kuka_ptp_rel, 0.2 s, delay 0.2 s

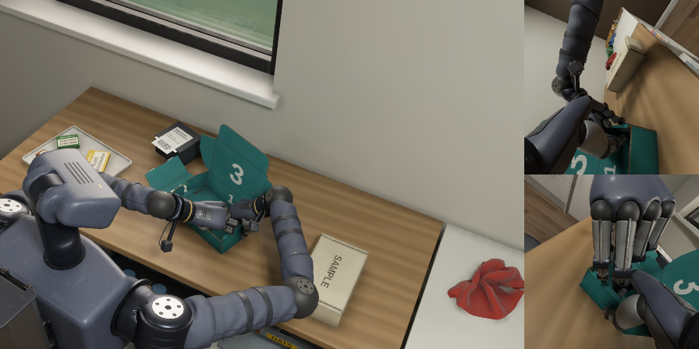R joints 71 34 -75 78 104 -68 -57, 566 -95 816, 0 -1 -100, -5 100 -1, 6, tips 15 36 123, 23 59 125, 6 56 124, -10 43 56, -22 42 51. L joints 62 22 -76 116 24 -63 16, 509 -75 880, 56 -2 -83, -32 91 -24, 25, tips 15 -27 125, 23 -66 126, 6 -67 125, -10 -40 66, -22 -39 59. Torso joints 602. Base. Camera -410 -649 2160, 64 33 -70, 52 -85 8

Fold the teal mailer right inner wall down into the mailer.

R: GRIP(0.0)
L: GRIP(25.0)
